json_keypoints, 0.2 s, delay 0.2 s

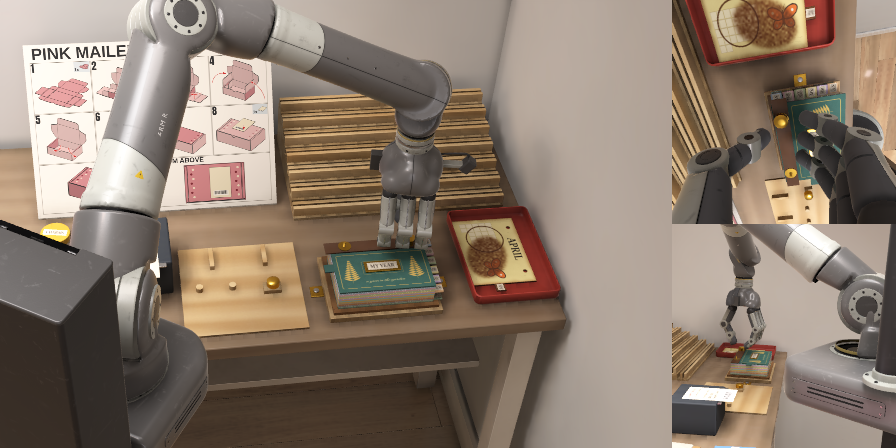R 597 -215 102, 0 0 -100, -93 -36 0, 36, tips 0 -30 176, 30 28 178, 0 29 178, -30 29 178. Base. Camera -727 -589 1363, 69 26 -68, 40 -91 6
{"arm": {"points": [597.0, -215.0, 222.4, 623.0, -204.4, 102.4, 571.2, -224.7, 102.3], "thumb": [0.0, -30.3, 176.0], "index": [30.3, 27.9, 178.0], "middle": [0.0, 28.6, 178.2], "ring": [-30.3, 28.6, 178.2]}, "base": [0.0, 0.0, 0.000]}

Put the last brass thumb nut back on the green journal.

{"arm": {"points": [557.2, -169.6, 223.5, 565.4, -142.3, 103.7, 549.1, -196.1, 103.4], "thumb": [0.0, -30.7, 176.1], "index": [30.3, 27.7, 178.2], "middle": [0.0, 29.2, 178.3], "ring": [-30.3, 28.6, 178.4]}, "base": [-0.1, 0.0, 0.000]}
